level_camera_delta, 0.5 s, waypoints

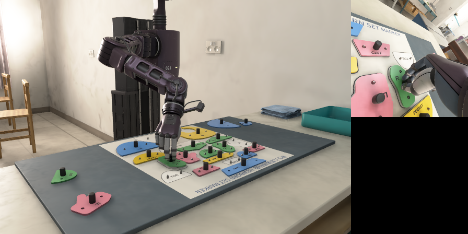R -11 296 780, -4 100 -1, -20 -2 -98, 6, tips 12 28 105, 20 45 105, 5 49 105, -8 34 51, -18 34 46. Base. Camera 333, 0 23 97, 100 0 0

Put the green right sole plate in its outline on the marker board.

R501505500500500500501t500499500i500501500m500501500r500500501l500500501 B500500500
